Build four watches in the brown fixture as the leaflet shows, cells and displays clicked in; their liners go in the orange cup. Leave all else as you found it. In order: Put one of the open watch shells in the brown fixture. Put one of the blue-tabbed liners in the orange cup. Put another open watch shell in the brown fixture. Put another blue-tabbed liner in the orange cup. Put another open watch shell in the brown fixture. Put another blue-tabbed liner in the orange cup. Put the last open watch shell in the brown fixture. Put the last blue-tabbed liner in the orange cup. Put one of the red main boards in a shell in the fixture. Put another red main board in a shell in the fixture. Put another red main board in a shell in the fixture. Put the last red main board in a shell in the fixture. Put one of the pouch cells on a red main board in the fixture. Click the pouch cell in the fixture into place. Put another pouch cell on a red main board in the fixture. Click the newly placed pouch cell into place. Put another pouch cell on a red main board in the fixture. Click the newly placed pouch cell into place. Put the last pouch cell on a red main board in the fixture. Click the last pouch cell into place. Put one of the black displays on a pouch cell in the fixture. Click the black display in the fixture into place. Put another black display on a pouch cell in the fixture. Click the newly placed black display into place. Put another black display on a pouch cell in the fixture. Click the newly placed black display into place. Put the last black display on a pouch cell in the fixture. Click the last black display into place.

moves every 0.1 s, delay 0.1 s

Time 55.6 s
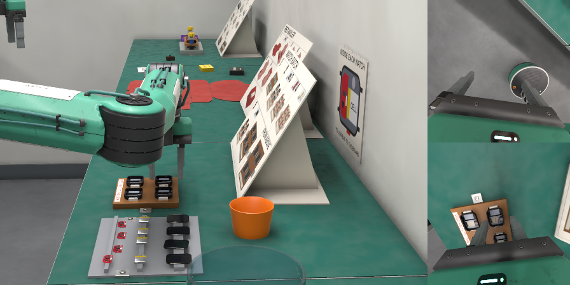C518 R476632591500600500600500507050e469577498 L356580734500600500547500412110e267549714

R499499499500500500460
R500499499500500500460
hold
hold
hold
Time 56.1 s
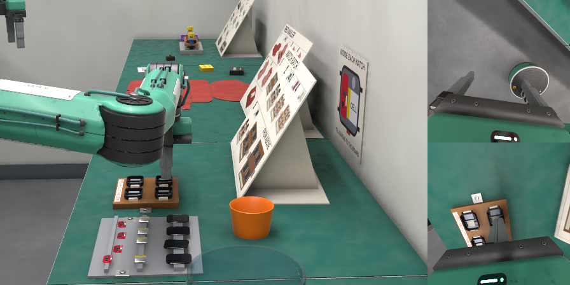C518 R476632591500600499600500507000e469577498 L356580734500600500547500412110e267549714

hold
R499501499
R499502499
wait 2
R499496499
R500489498
R504476493
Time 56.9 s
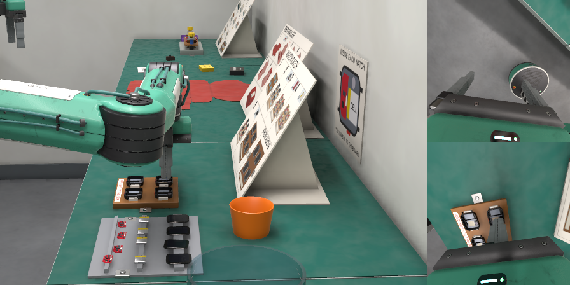C518 R476631591500600499600500507000e470577498 L356580734500600500547500412110e267549714

R510468485
R522473471e496485478
R533483458e492490468
R539492452e489494463
R540496451
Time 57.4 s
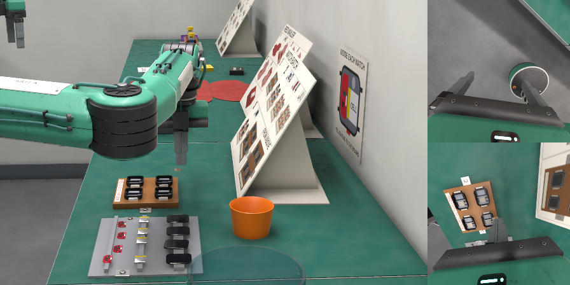C518 R489620575500600500600500507000e466571485 L356580734500600500547500412110e267548714

R540499451
R540499451501500499500
R540499451
R540498451
R537499454e493495486
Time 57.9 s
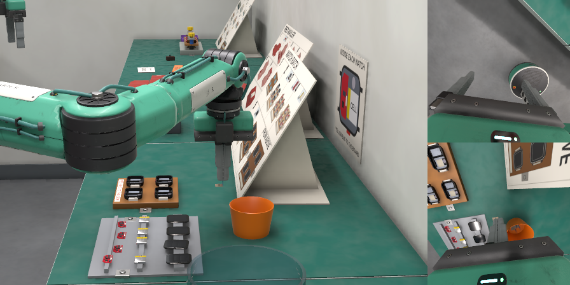C518 R511619549500600501600500507000e461571471 L356580733500600500547500412110e267549714

R533500459
R524500470
R515502481
R506501491
hold
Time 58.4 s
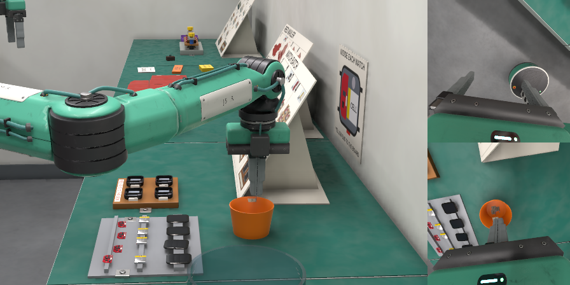C518 R522620536500600500600500507000e459570468 L356580733500600500547500412110e267549714

hold
hold
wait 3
R499499501
hold
hold
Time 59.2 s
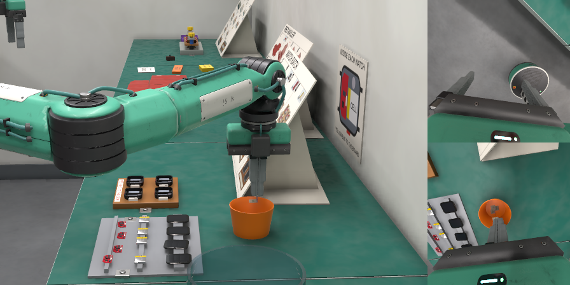C518 R522620536500600500600500507000e459570468 L356580733500600500547500412110e267549714

hold
R499510498
R499520497
R499523498
R499519499500500500512
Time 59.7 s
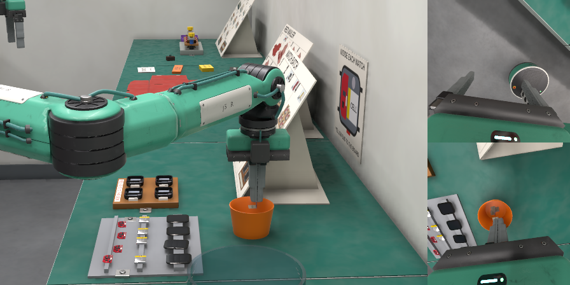C518 R522625535500600500600500507000e458572467 L356580733500600500547500412110e267549714

R499511499
hold
hold
hold
hold
R499490500
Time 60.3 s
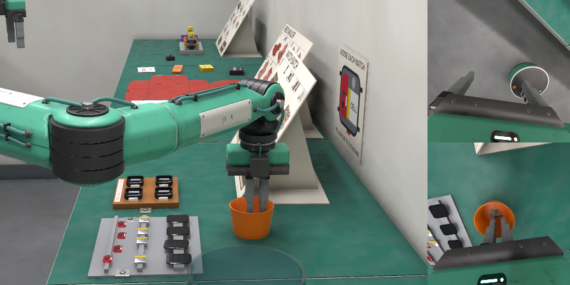C518 R522630535500600500600500507012e458573467 L356580733500600500547500412110e267549714

R497482500500498500500
R487478499500492500500
R474480497500483500500
R459485495500472499500e486494478
R447493495500463500524e481493472
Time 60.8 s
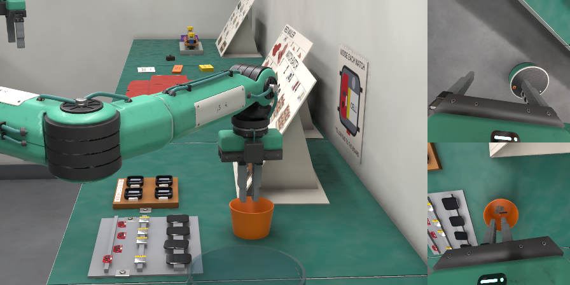C518 R515621535500600500597500524012e455570461 L356580734500600500547500412110e267549714

R442498495500458500500
R441500495500457500500
R441500494499458501500
R441501494499458501500
R441503495500457501500
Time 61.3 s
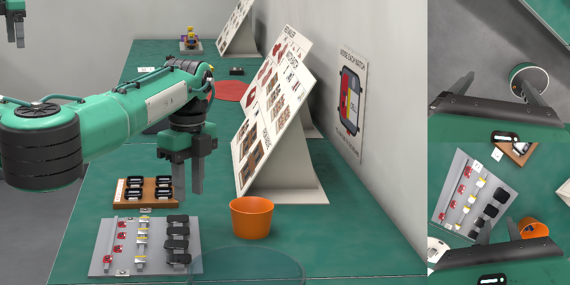C518 R485620532501600499554500584036e444569447 L356580733500600500547500412110e267548714

R443508495500459501500
R454518496500467501500
R466527497500476501500
R482526498500487501500
R493519499
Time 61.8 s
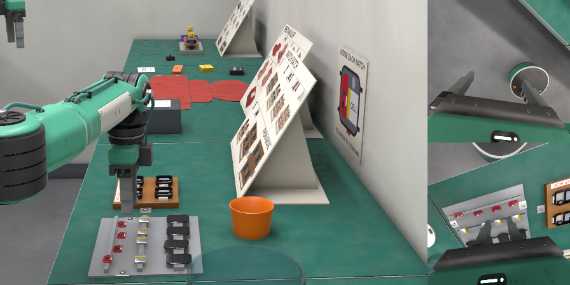C518 R461628530500600499498501600036e437570441 L355580733500600500547500412110e267548714

R498509499
R499502499
hold
hold
R499503499
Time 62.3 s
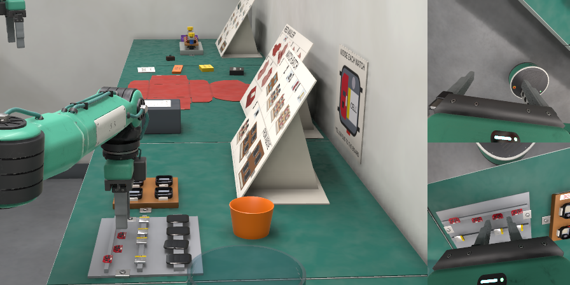C518 R460632530500600499496501600036e437571441 L356580733500600500547500412110e267548714

R499507498
R499511498
R499513498501499499500
R499511498
R499507499
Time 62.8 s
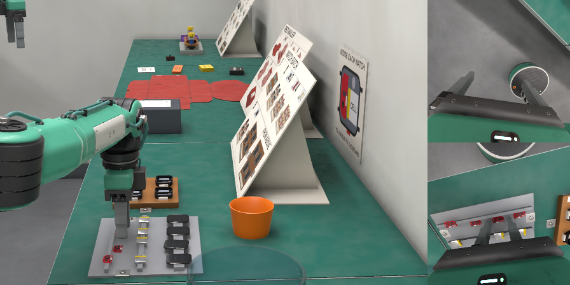C518 R460637530500600500496500600036e436572441 L356580733500600500547500412110e267548714

hold
R500501500
hold
R500501500500500500488
hold
hold
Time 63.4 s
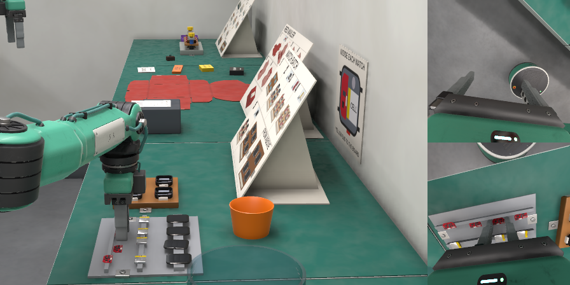C518 R460638529500600499496501600028e436572441 L355580733500600500547500412110e267548714

hold
R500501500501500500495
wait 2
R499496499
R500490501500501500500
R502483510500508500500
R504480523500517500500e522498520
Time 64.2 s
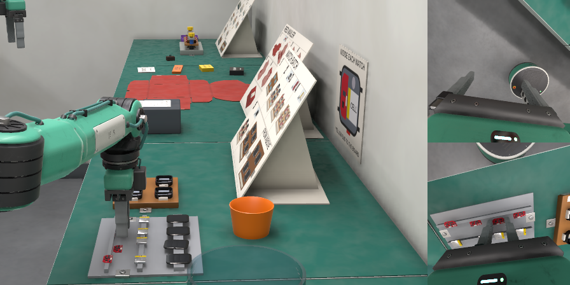C518 R461634531500600500500500600027e438572442 L355580733500600500547500412110e267548714

R508484539500529500500e534502533
R510491550500537500500e541504544
R511497555500541501500
R512497556500542500500
R511497556500543500500
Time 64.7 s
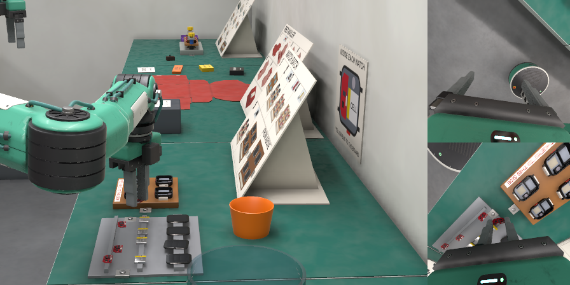C518 R466630557500600499561501579027e457574465 L356580734500600500547500412110e267548714

R511498555500543499500
R512498555500543499500
R512498555501541500500e520503556
R510499551501533500500
R509500544501524499500
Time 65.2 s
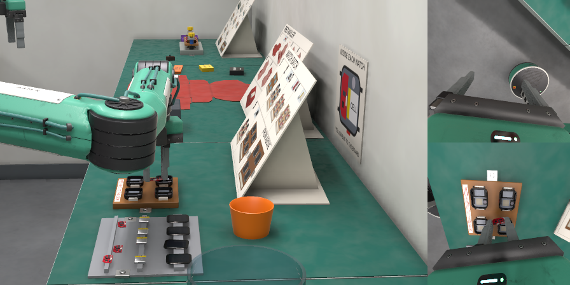C518 R471630584499600499597501523027e467576488 L356580734500600500547500412110e267548714

R507502530501513499500
R504504517
R501503506
hold
hold
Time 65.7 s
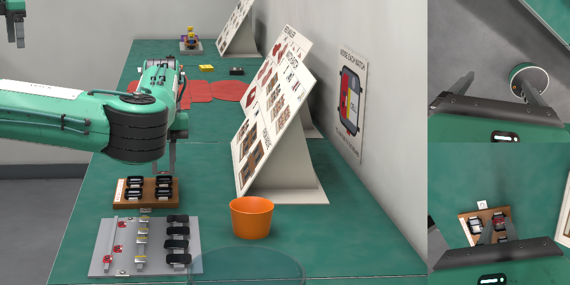C518 R474631596500600500600500507027e470578503 L356580734500600500547500412110e267549714

hold
hold
hold
R500499498
R501499498
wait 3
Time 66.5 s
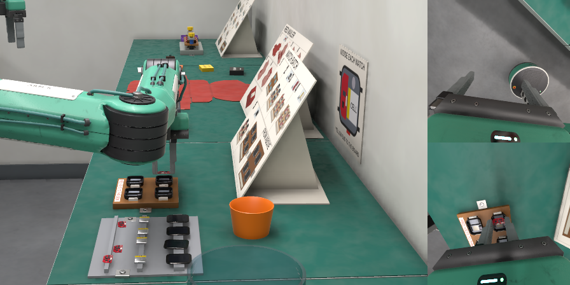C518 R474631595500600500600500508027e470578502 L356580734500600500547500412110e267549714

R500502498
R500504499
R500505499
R500504499
hold
R499500499500501500510
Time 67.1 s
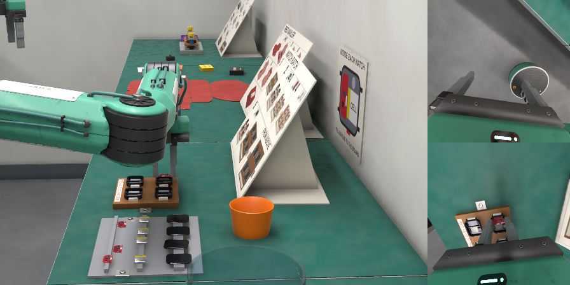C518 R474633595500600500600500508027e470579502 L356580734500600500547500412110e267549714

R499499499500501500509
hold
hold
hold
hold
R497495491500494500500
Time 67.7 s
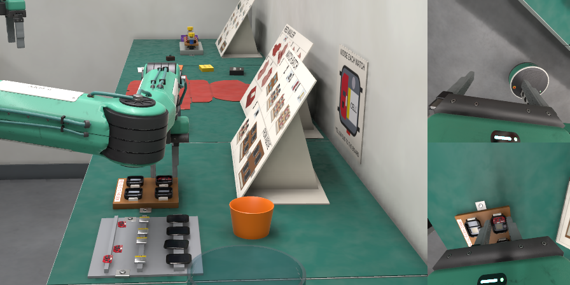C518 R474633595500600500600500507036e470579503 L356580734500600500547500412110e267549714

R495491482500487500500
R491492470500474500500
R488495460500463500500e492492464
R487498454500457500500
R487499453500455500500
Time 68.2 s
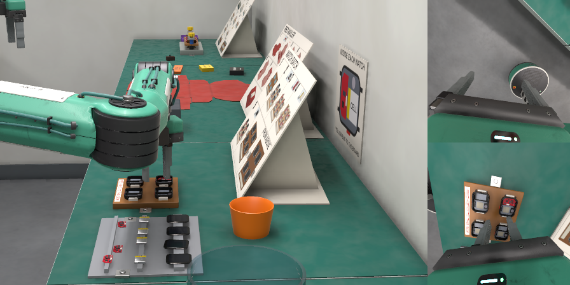C518 R470630579501600500584500555036e467576486 L356580734500600500547499412110e267549714

R486500453499454500500
R486500454499454500500
R486500454500455501500
R486501454500456501500
R486503456500460500500e473494458
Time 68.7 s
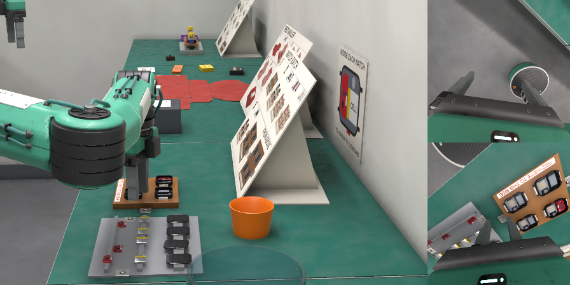C518 R463631555500600500516500599036e455574463 L356580734500600500547499412110e267549714

R488504460500467500500e474493465
R491506471500481500500
R495508482500493500500
R498506492
hold
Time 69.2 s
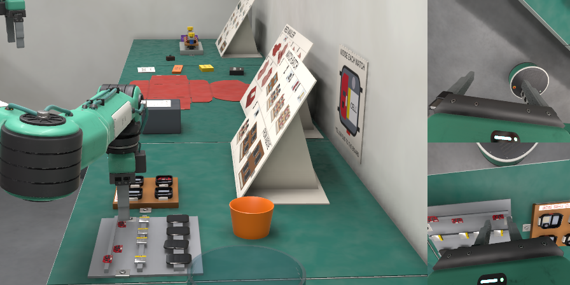C518 R459634542500600500484500599036e446572451 L355580733500600500547500412110e267548714

hold
hold
R499502499
R499505499
R499508499
R500509500
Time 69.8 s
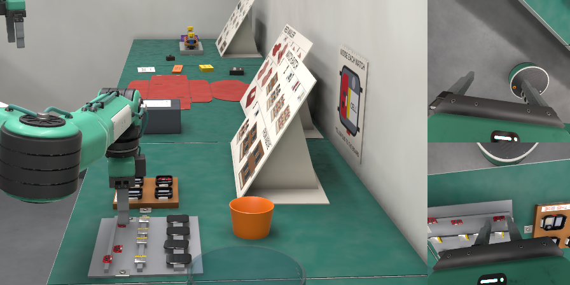C518 R459636542500600500485500599036e446573450 L356580733500600500547500412110e267548714

R500508500
R500505500500500500500
hold
hold
hold
R500501499500500500488
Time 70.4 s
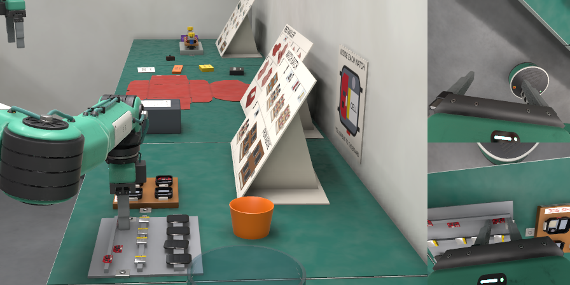C518 R459638542500600499485501599036e447574451 L355580733500600500547500412110e267548714

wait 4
R499501499500500500495
hold
hold
R499496499
R499490501500502500500
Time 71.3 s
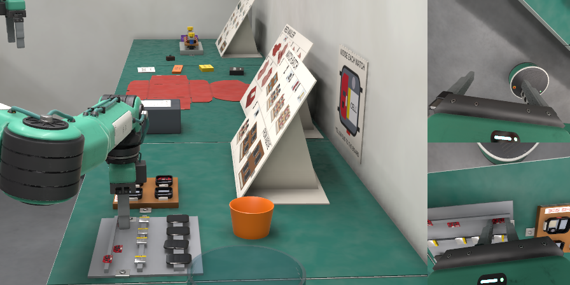C518 R459638542500600499485501599027e446574451 L356580734500600500547500412110e267548714

R499482512500513500500
R499480524500526500500
R500485537500538501500e527501535
R500492545500546501500e530503543
R499496548500549500500e529504548
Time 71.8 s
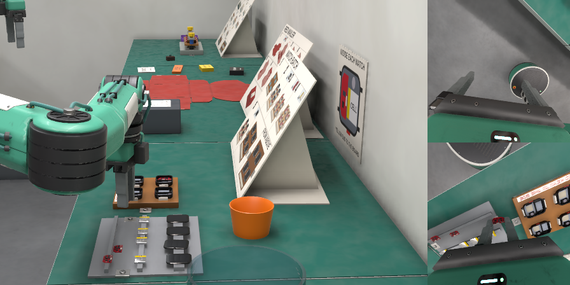C518 R459630557499600499536501593027e456574464 L356580734500600500547500412110e267548714

R499497548500550499500e526506549
R499498548500550499500e523507550
R499498548500550500500e520506552
R499499548500547500500e516505551
R499500545501541500500e512506548
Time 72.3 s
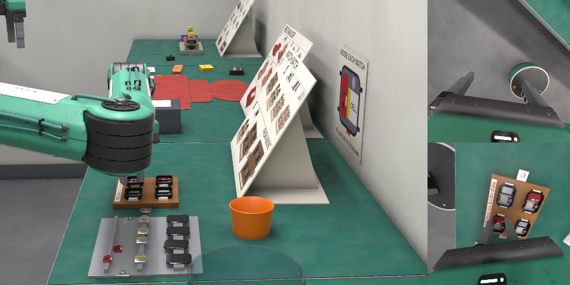C518 R459630583500600499595501530027e468577491 L356580734500600500547500412110e267548714

R499503534501525500500e508503534
R499505521501510500500e504504523
R500502509
R500500502500501499500
hold
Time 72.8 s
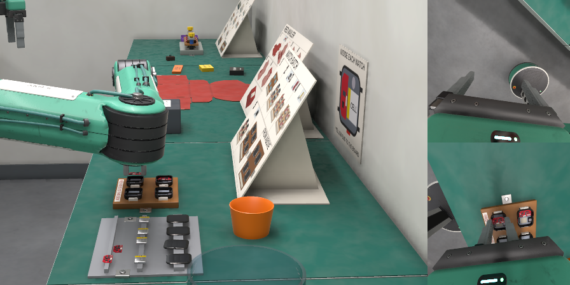C518 R458631594500600499600500507027e470578502 L356580734500600500547500412110e267548714

R499500499500500500500
hold
hold
R500501499
R500503499
R500504499
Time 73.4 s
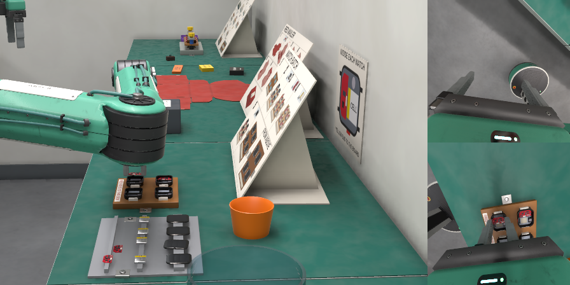C518 R458632594500600499600500507027e470578502 L355580734500600500547500412110e267548714

R499503499
R499502499
R499500499500500500510
R500499499500500500509
hold
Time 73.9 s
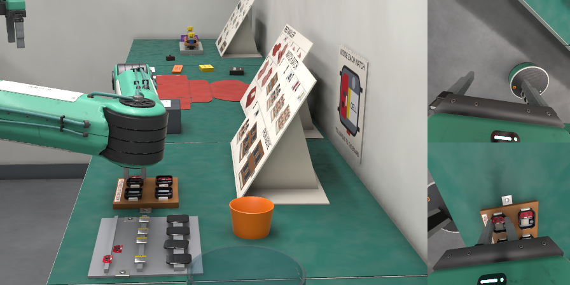C518 R458633594500600499600500507037e470579502 L355580734500600500547500412110e267548714

hold
hold
hold
R500495491501497500500
R500491481501492500500
R500492464500481500500
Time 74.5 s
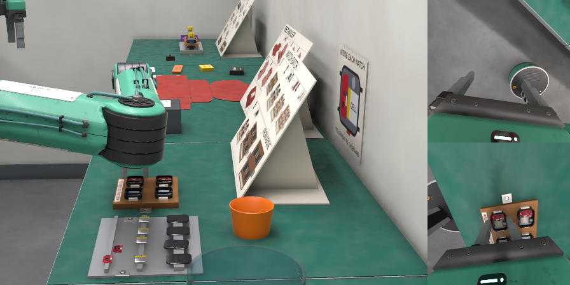C518 R459631591500600500599500512036e469578498 L356580734500600500547499412110e267549714

R500495450500470500500
R501498442500464500500
R501499440500463500500
R501500440500462500500
R501500441500462500500e468491442
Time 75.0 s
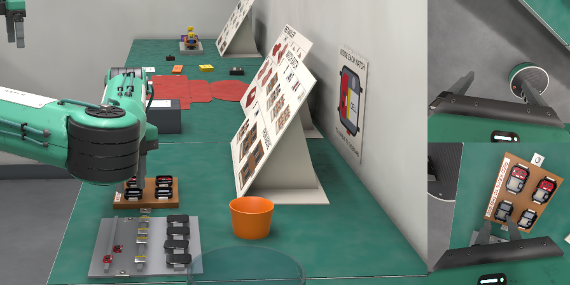C518 R459630562500600500573500568036e459575469 L356580734500600500547499412110e267549714

R501500441500462500500e464489445
R501500441500461500500e460490448
R501500440500461500500e456491452
R501500441500463500500
R501502446500471500500
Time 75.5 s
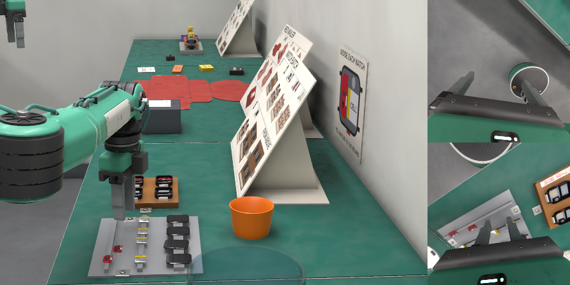C518 R460631530500600500513500599036e437570441 L356580733500600500547500412110e267548714

R501504453500480499500
R501507468500489499500
R500508482
R500505493
R500502498
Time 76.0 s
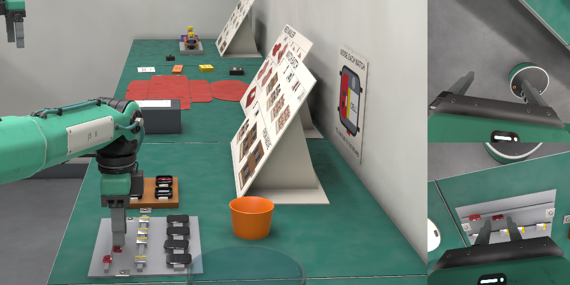C518 R461634516500600500493500600036e423567431 L356580733500600500547500412110e267548714

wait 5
R499499500
hold
hold
hold
R499502500
R499505500
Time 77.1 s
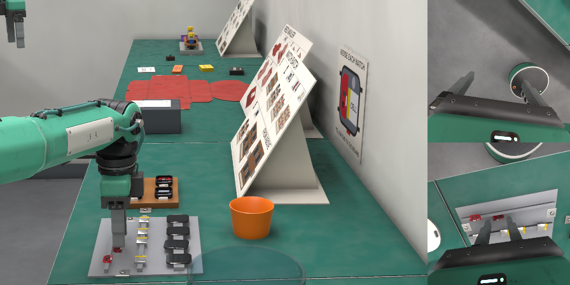C518 R461634516500600500494500600036e423567431 L356580733500600500547500412110e267548714

R499508499
R499509499
R500507499
R500505499
hold
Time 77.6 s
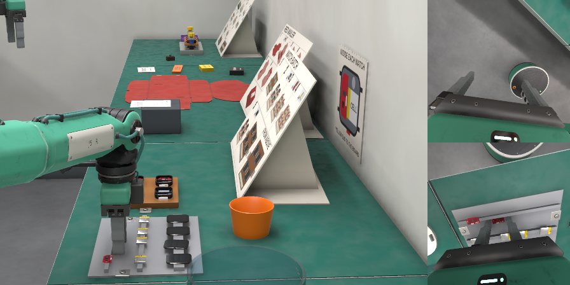C518 R461638516500600500494500600036e424568432 L356580733500600500547500412110e267548714

hold
R499501499500500501500
R499501500500500501488
hold
hold
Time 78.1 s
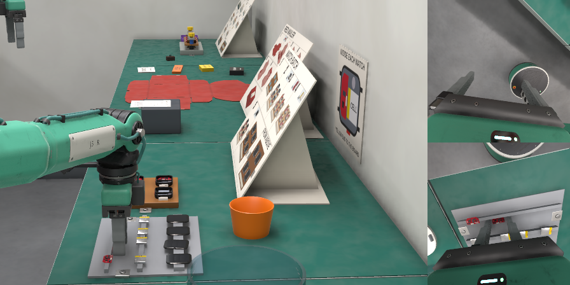C518 R461638516500600499494501600033e425568432 L355580733500600500547500412110e267548714

hold
hold
R499501499500500500495
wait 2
R499496500
R499490502501501500500
R502482513500511500500
R506479528500524500500
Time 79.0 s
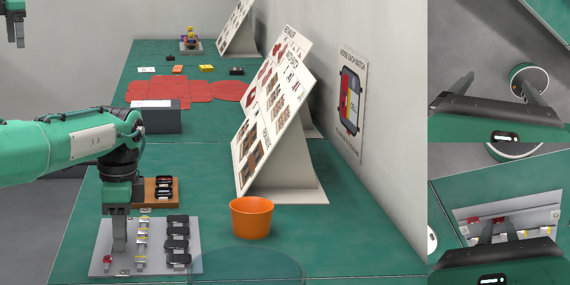C518 R461635516500600500496500600027e426568433 L356580733500600500547500412110e267548714

R511484544500536500500
R514492555499545500500e552508542
R515497559499549500500e553507551
R514497560500550500500e547506552
R513498560501550500500
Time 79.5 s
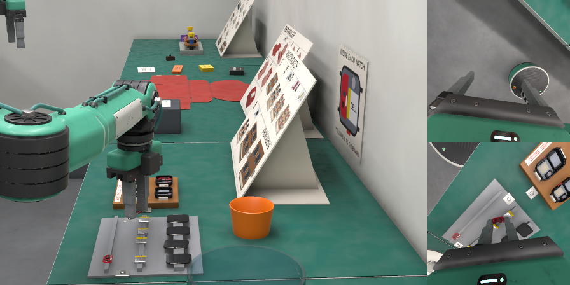C518 R467630540500600499557501582027e446571450 L356580734500600500547500412110e267548714

R514498558500549500500
R514499557500545500500
R513500553500537499500
R509502538500521499500
R505504522501508499500
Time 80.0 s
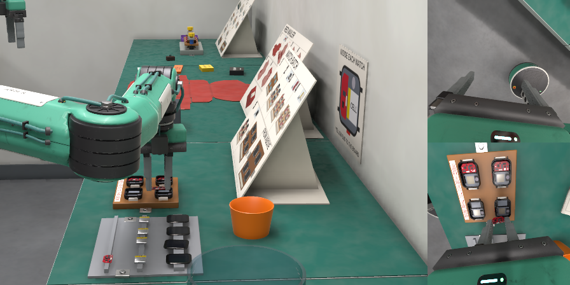C518 R475630573499600499600501509027e465576482 L356580734500600500547500412110e267548714

R502503508
hold
R500500499
hold
hold
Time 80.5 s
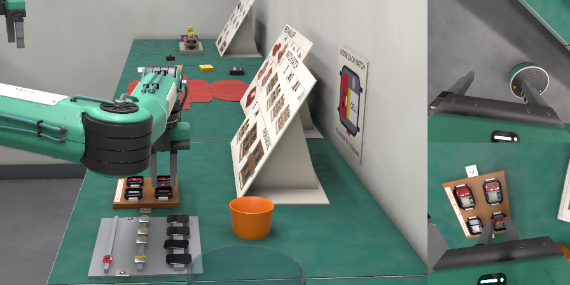C518 R476631577500600499600500507027e466577484 L356580734500600500547500412110e267549714

hold
R500499498
hold
R500499498
hold
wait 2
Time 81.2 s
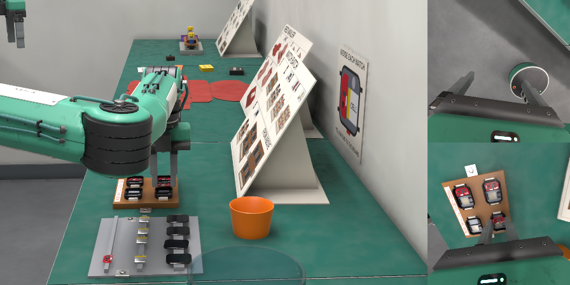C518 R476631576500600499600500507027e466577484 L356580734500600500547500412110e267549714

R499502499
R499504499
R499504499
R499503499
hold
R499500499500500500510
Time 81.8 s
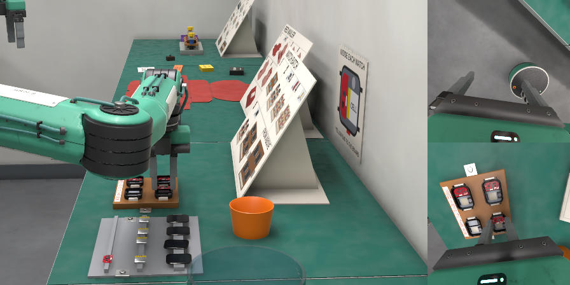C518 R475633576500600499600500507027e466577484 L356580734500600500547500412110e267548714

R500499499500500500509
hold
hold
hold
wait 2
R497495489500496500500
